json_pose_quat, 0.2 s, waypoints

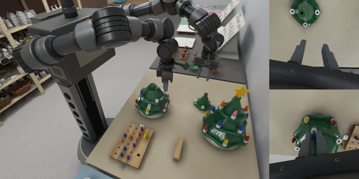R 515 60 971, 0 0 -100, 45 -89 0, 11. L 657 243 960, 0 1 -100, -100 9 0, 38. Base. Camera 723 -514 1460, -44 64 -63, 86 51 -8
{"right": {"position": [0.515, 0.060, 0.971], "rotation": [0.001, -0.973, -0.230, -0.002], "gripper": 0.011}, "left": {"position": [0.657, 0.243, 0.960], "rotation": [0.004, -0.674, 0.739, 0.000], "gripper": 0.038}, "base": [0.000, 0.000, 0.000]}

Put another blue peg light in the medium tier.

{"right": {"position": [0.515, 0.060, 0.960], "gripper": 0.009}, "left": {"rotation": [0.003, -0.675, 0.738, 0.000]}}
